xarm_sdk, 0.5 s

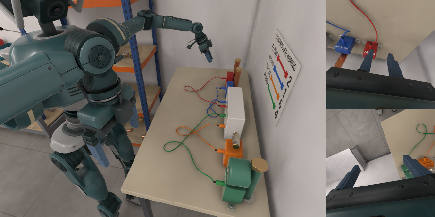R 375 -180 352, 0 0 -100, 0 100 0, 110. L 376 721 159, 44 8 -90, -17 99 0, 35. Base. Camera 606 -385 663, -37 69 -62, 90 42 -8
right.set_servo_cartesian([375.3, -180.4, 352.2, 180.0, 0.0, 180.0])
right.set_gripper_position(850)
left.set_servo_cartesian([376.3, 721.1, 159.0, 179.9, 26.3, -170.2])
left.set_gripper_position(272)
base.move(0.0, 0.0, 0.0)

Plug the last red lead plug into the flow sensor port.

right.set_servo_cartesian([375.5, -180.4, 352.1, 180.0, 0.0, 180.0])
left.set_servo_cartesian([365.7, 723.9, 167.2, 180.1, 26.2, -170.2])
base.move(0.2, 0.1, 0.0)
